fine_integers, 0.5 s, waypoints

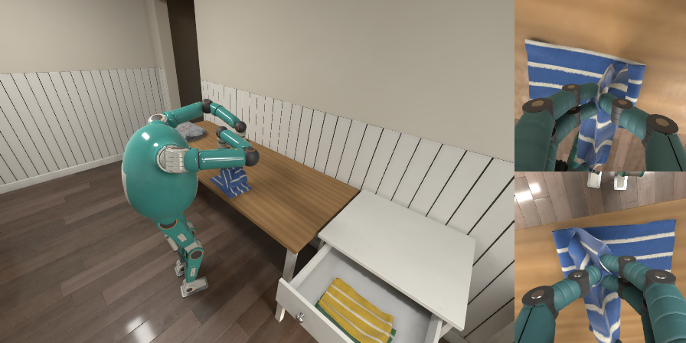R 317 -25 970, 0 -1 -100, -13 99 -1, 0, tips 0 -7 143, 12 8 146, -12 7 145. L 449 5 974, 0 -1 -100, 32 -95 1, 0, tips 0 7 144, 12 -10 146, -12 -9 146. Base. Camera -115 -1119 1666, 45 72 -52, 86 -50 5
31740,-2542,97012,2056,-31346,154,0,0,-666,14282,1152,758,14559,-1151,715,14508,44899,540,97415,30901,5119,-46,0,0,746,14355,1151,-952,14582,-1151,-903,14550,0,0,0

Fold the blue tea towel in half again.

31525,-632,95925,2884,-31412,683,0,0,24,13971,1152,89,14247,-1152,38,14214,44683,2437,96289,30704,4067,160,0,0,-136,13955,1152,-154,14261,-1151,-132,14236,3,-12,0
